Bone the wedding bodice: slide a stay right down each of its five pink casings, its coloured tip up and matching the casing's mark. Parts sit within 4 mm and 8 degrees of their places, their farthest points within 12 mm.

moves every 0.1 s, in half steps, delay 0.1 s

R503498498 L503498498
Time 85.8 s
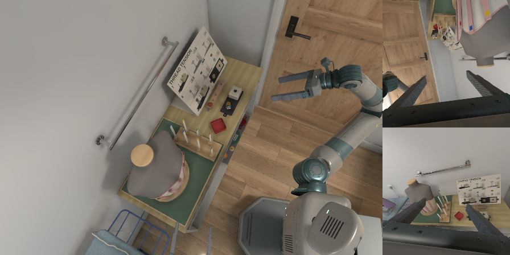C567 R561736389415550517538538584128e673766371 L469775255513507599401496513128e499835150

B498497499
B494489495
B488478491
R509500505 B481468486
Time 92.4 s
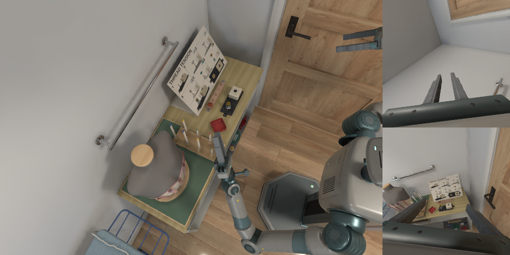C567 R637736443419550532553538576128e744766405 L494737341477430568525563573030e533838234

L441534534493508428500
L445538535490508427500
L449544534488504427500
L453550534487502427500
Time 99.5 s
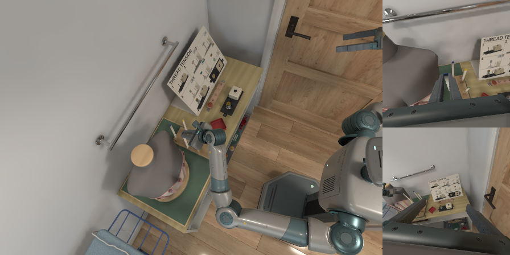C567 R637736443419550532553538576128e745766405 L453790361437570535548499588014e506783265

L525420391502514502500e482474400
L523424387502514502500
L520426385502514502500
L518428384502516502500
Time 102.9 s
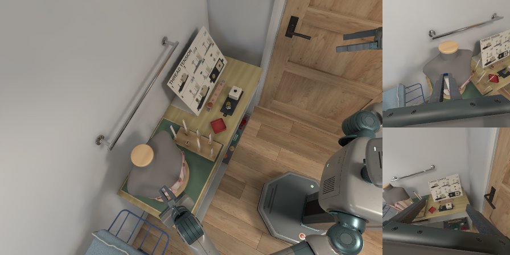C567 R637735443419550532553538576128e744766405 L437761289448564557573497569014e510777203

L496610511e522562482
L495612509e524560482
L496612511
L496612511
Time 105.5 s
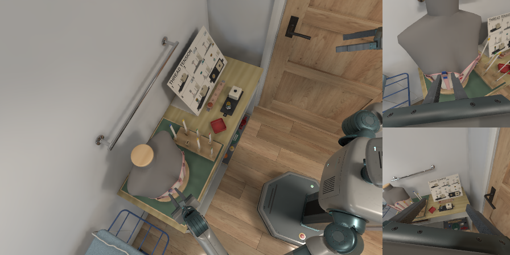C567 R637735443419550532553538576128e745766405 L438811293448563557572497569030e522805195

L596486570498490498500
L588504594498488498500
L577514603498488498500
L572522608498488498500
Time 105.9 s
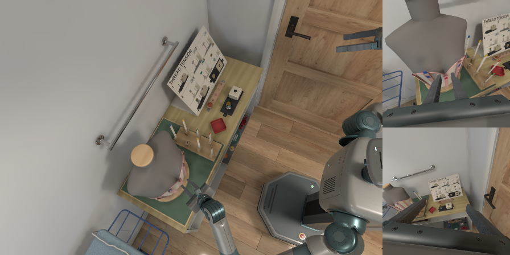C567 R637735443419550532553538576128e745766405 L456808305445564553567497574030e521807200

L570522608498486498500
L568524609498486498500
L566526609498486498500
L564528609498486498500
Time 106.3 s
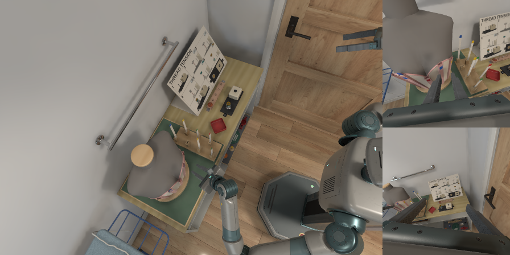C567 R637736443419550532553538576128e745766405 L467813324441566547561498579030e517813219

L562530610498486498500
L561532608498486498500e504518631
L560532608498486498500e510514630
L560534608498486498500e518512629
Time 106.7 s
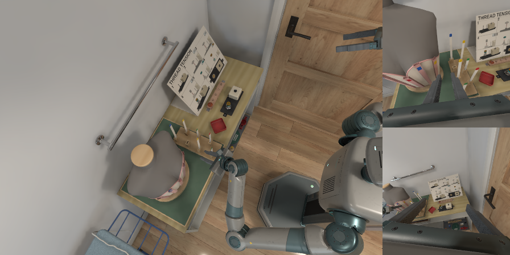C567 R637736443419550532553538576128e745766405 L478818344438567541554499584030e517817242

L558534610498488498500
L556536609498490500500
R501498496 L551536603498492500500
L540532587
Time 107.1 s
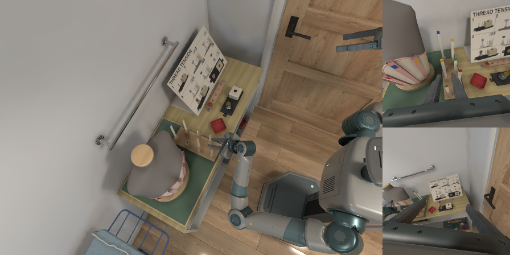C567 R637736443419550532553538576128e745766405 L487825364436568535547500588030e521819264

L528524564500496500500
L515514534
L508504513
hold
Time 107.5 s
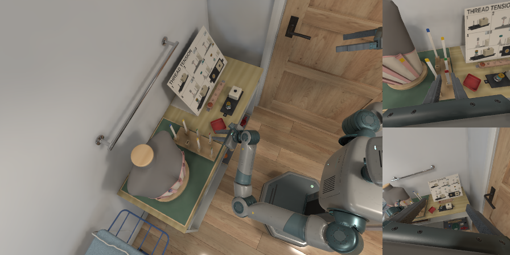C567 R637736443419550532553538576128e745766405 L492829374435568533545500589030e526821276

hold
hold
L492508501
L483518507
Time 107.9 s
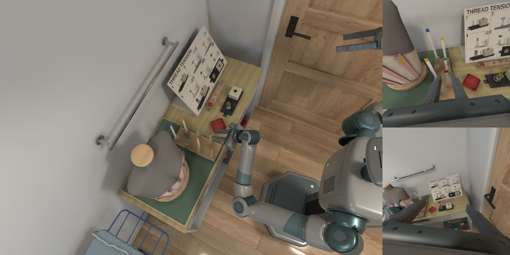C567 R637736443419550532553538576128e745766405 L492829375435568533545500589030e526821277

L473528510500502500500e497498496
L472530513
L473526510
L481520507
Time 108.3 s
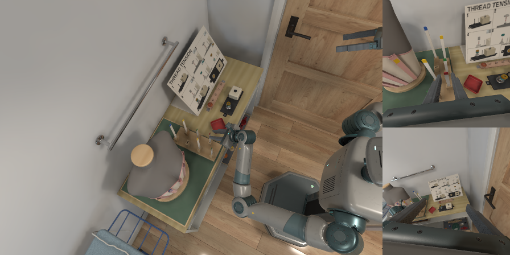C567 R637736443419550532553538576128e745766405 L487834377435568533546500589030e526821276

hold
hold
hold
L502498498502500500470
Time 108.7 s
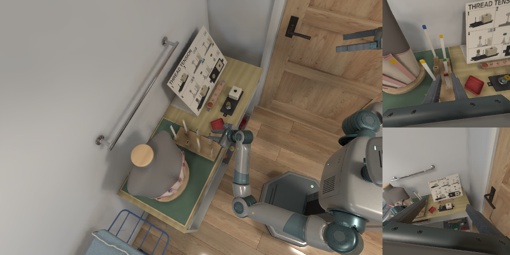C567 R637736443419550532553538576128e745766405 L486836378435568534546500589030e526821276

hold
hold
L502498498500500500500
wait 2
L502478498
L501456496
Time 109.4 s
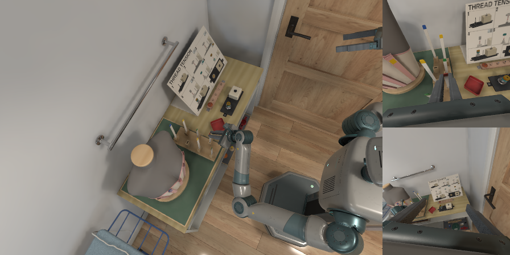C567 R637736443419550532553538576128e745766405 L486836378435568534546500589014e526821276

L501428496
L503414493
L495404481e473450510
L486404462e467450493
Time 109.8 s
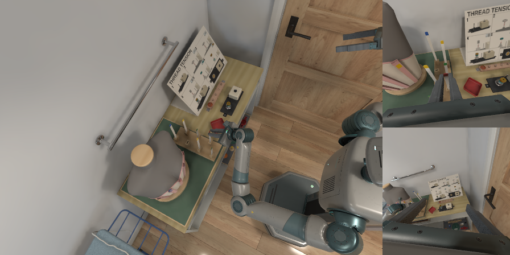C567 R637736443419550532553538576128e745766405 L486827378435568534546500589015e525817278

L474404437
L467406420
L463410407500500502500
L460418399501498504500
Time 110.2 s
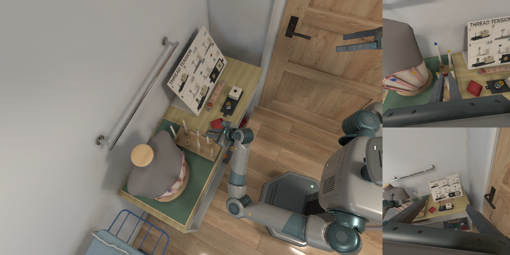C567 R637736443419550532553538576128e745766405 L482810370435568534546500589014e518809275

L457428393501498506500
L457434391503498506500e469474416
L458438389
L458438387503500504500
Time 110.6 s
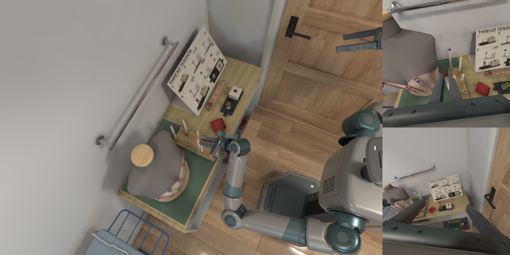C567 R637736443419550532553538576128e745766405 L475797352434566534546500589014e512804262

L458438385503500504500
L456440386501500506500
L454444386501498506500
L448448387
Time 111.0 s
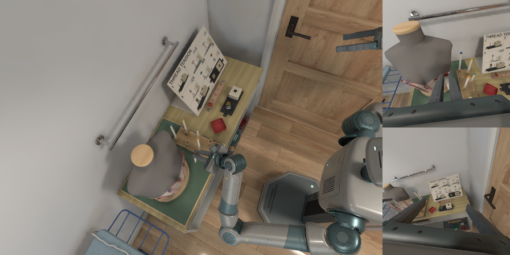C567 R637736443419550532553538576128e744766405 L467787333432564536546500589014e509800246

L437460393503498504500
L428472402
L432490426
L444500450500500502500
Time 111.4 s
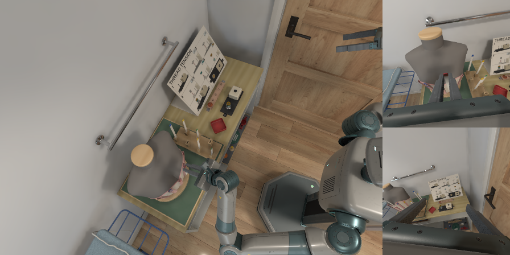C567 R637736443419550532553538576128e744766405 L457779315430562536546500589014e508797231

L466502475
hold
hold
hold
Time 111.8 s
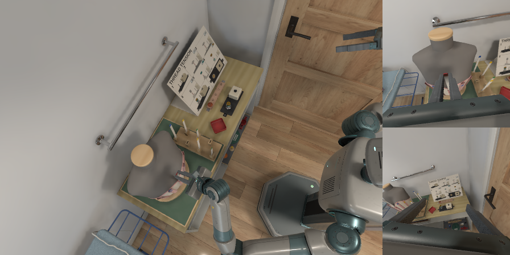C567 R637736443419550532553538576128e744766405 L449780308430562536546500589014e509797225

hold
L501506496
L499512496
L499520496e506510489
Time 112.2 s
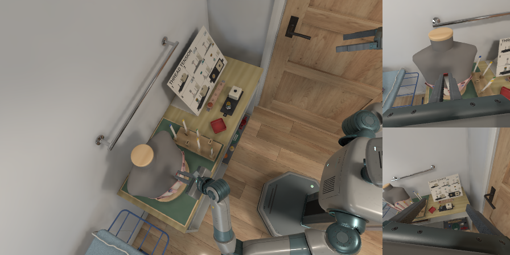C567 R637736443419550532553538576128e744766405 L449780308430562536546500589014e509797225

L500522498
L500530498
L498542500
L494562501
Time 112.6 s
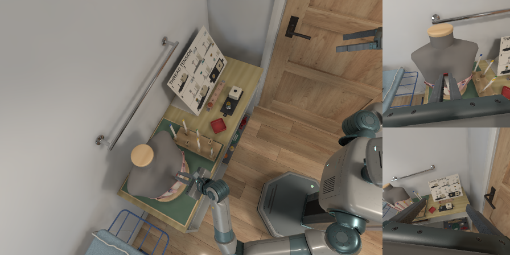C567 R637736443419550532553538576128e745766405 L448785308430562536546500589014e510799224

L492584501
L490602502
L490612504
L490618504
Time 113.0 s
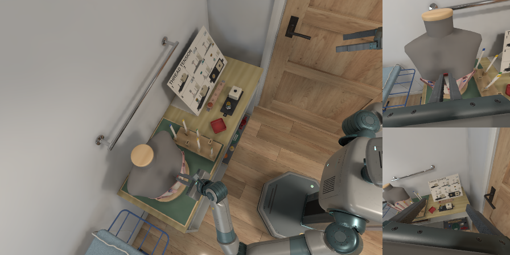C567 R637736443419550532553538576128e745766405 L447797309430562536546500589014e514808221

L490618504
L490612502
L492600501
L494578501
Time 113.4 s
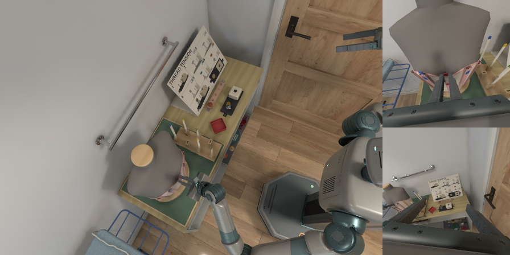C567 R637736443419550532553538576128e745766405 L445820310430562536546500589014e521819219

L498554500e517522491
L500528498
hold
hold
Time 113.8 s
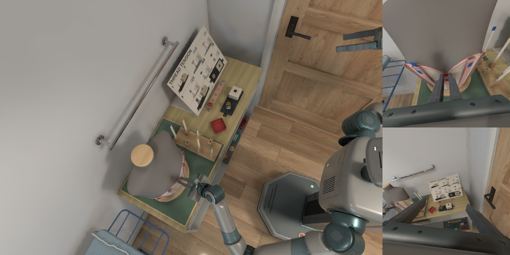C567 R637736443419550532553538576128e745766405 L444829311430562536546500589014e524824217

L502500498
hold
L502500498500500500516
hold
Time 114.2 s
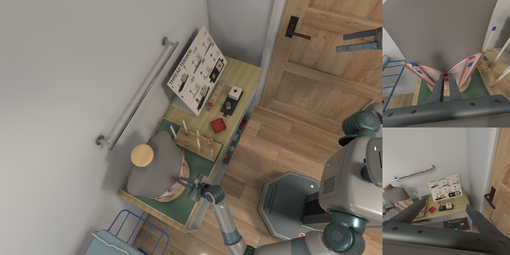C567 R637736443419550532553538576128e744766405 L444829311430562536546500589014e524824217

hold
hold
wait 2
L515484492
L533472491
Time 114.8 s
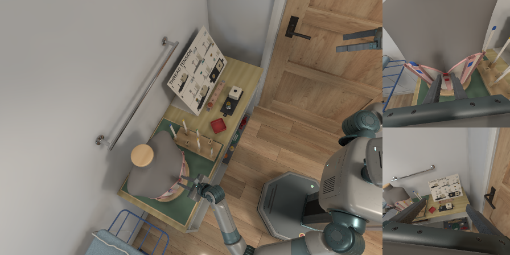C567 R637736443419550532553538576128e744766405 L444830311430562536546500589030e525824217

L560456509500500498500
L579450536
L583454574499500496500
L577468601497500494500
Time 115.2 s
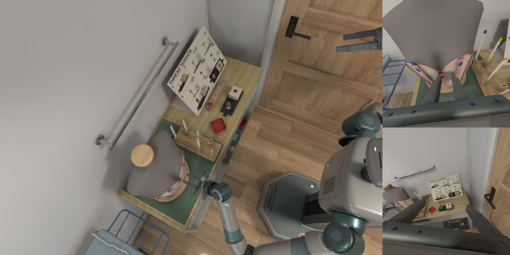C567 R637735443419550532553538576128e745766405 L454823314430562536546500589030e524823218

L565482619497500494500
L558490626497500494500e484490630
L552496627497500494500e490488629
L550498628497500494500e496484630
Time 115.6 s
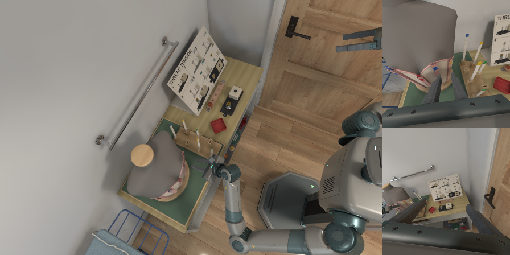C567 R637736443419550532553538576128e744766405 L465820335432565535546500589030e521823238

L546504626497500494500
L542506623
L533508604499500496500
L522506577500502498500
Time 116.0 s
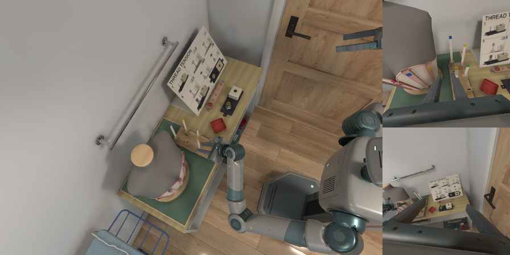C567 R637736443419550532553538576128e745766405 L473821357434568533545500589030e521820260

L513504543
hold
hold
hold
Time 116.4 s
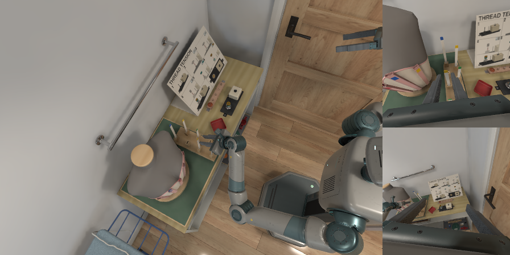C567 R637736443419550532553538576128e745766405 L475822365435568533546500589030e523819270

hold
L494506503
L485514506
L475524510
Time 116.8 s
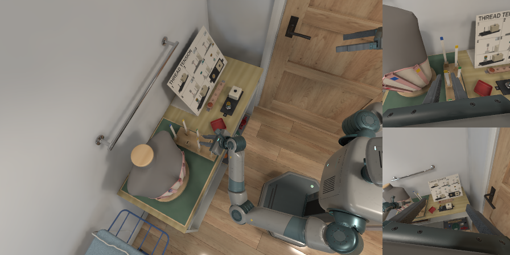C567 R637736443419550532553538576128e745766405 L475822365435568534546500589030e523820270

L469530511
L473528510
L481520507
hold
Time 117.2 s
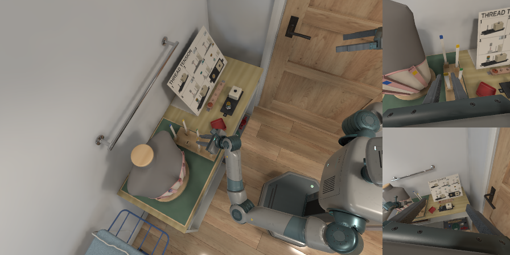C567 R637736443419550532553538576128e745766405 L469827368435568533546500589030e523820270

L498502500
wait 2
L499498496
L499498496500498500500
hold
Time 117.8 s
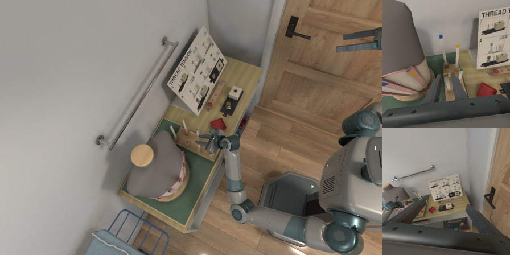C567 R637736443419550532553538576128e745766405 L468828368435568534546500589030e524821270

L502496498500500500470
hold
hold
L501498496
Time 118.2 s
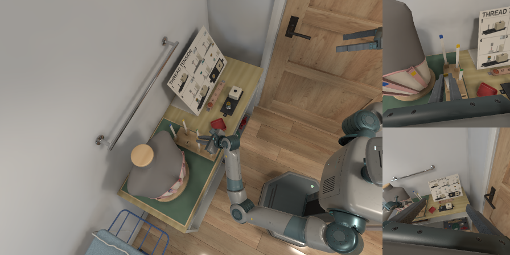C567 R637736443419550532553538576128e745766405 L468828368435568533546500589014e524820271

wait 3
L502478498e490484504
L504456497
L503428495
L503414491
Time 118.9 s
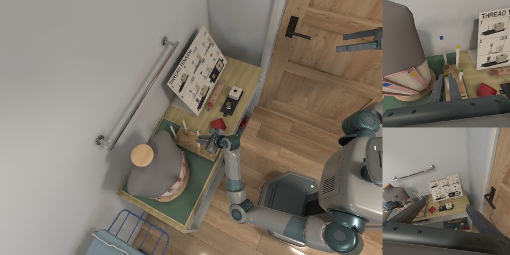C567 R637736443419550532553538576128e745766405 L468826368435568533546500589014e523819271

L498406476
L495404456
L489408429502502500500
L484412409502506500500
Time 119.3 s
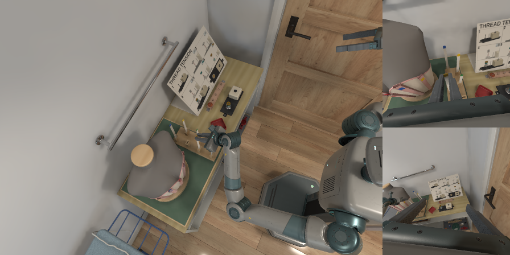C567 R637736443419550532553538576128e745766405 L468810365435568534546500589014e519811272

L480420396502512502500e465470416
L479426390502518502500
L478438384502522502500
L475444382504526499500
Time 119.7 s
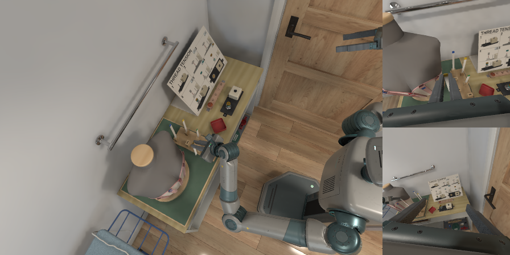C567 R637736443419550532553538576128e745766405 L465796349437567538551499586014e513806259

L471448383504528501500
L468448384504530501500
L464448384504530501500
L462446387504530501500
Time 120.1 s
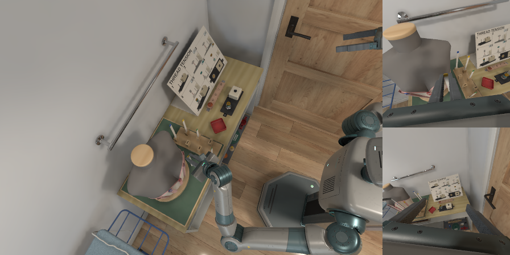C567 R637736443419550532553538576128e745766405 L460787329444566550565498576014e510804238

L460444387504530501500
L458444389505532503500
L458444389505532503500
L456444389507530503500
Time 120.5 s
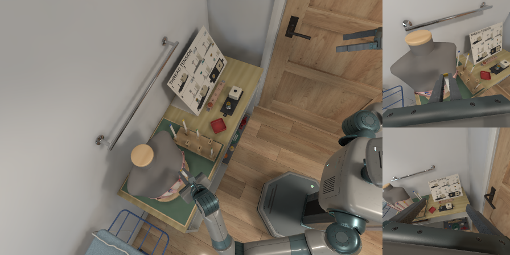C567 R637736443419550532553538576128e745766405 L453778310454565561578497563014e510799221

L450444390504528501500
L443446394504528501500
L430452404502526502500
L418460414503524504500
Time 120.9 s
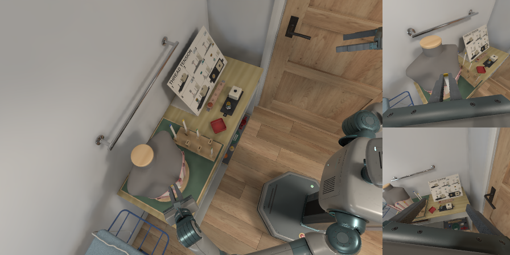C567 R637735443419550532553538576128e745766405 L444769291466562570588496547014e511791210

L405472436503520504500
L397486453502516502500
L409498474
L425506489
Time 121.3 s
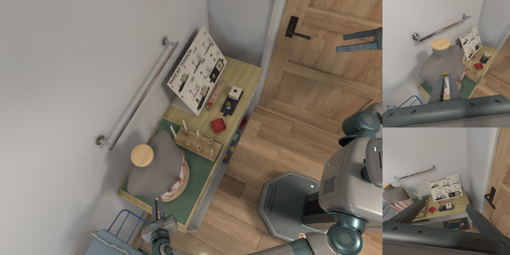C567 R637735443419550532553538576128e745766405 L428763278476560576594495534014e507778212

L455508497498498502500
L478504501
hold
hold
